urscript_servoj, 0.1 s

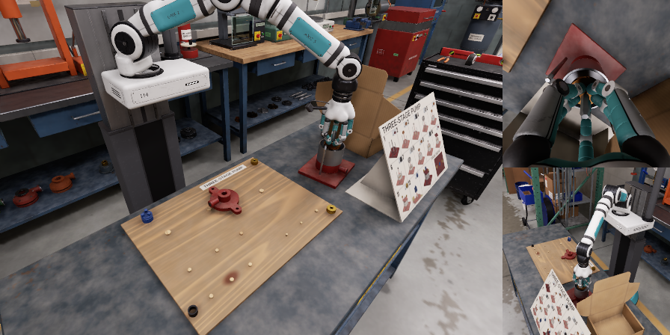R joints -36 59 63 0 58 -46, 619 404 132, 0 0 -100, 16 99 0, 16, tips 0 -15 146, 13 -4 146, 9 13 146, -11 15 147, -17 -5 146. Torso joints 786. Base. Camera 1030 -377 609, -59 56 -59, 68 73 1
servoj([-0.6227, 1.0370, 1.0966, 0.0062, 1.0071, -0.7945])
rq_move(228)
set_thumb([0.000, -0.015, 0.146])
set_index([0.013, -0.004, 0.146])
set_middle([0.009, 0.013, 0.146])
set_ring([-0.011, 0.015, 0.147])
set_little([-0.017, -0.005, 0.146])
set_torso([0.786])
set_base([0.000, 0.000, 0.0000])

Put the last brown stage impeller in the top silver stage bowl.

servoj([-0.6221, 1.0639, 1.0930, 0.0070, 0.9831, -0.7953])
rq_move(252)
set_thumb([0.000, -0.002, 0.140])
set_index([-0.003, 0.002, 0.136])
set_middle([-0.001, -0.001, 0.137])
set_ring([-0.001, -0.002, 0.136])
set_little([0.001, 0.000, 0.135])
set_base([0.000, 0.000, -0.0001])
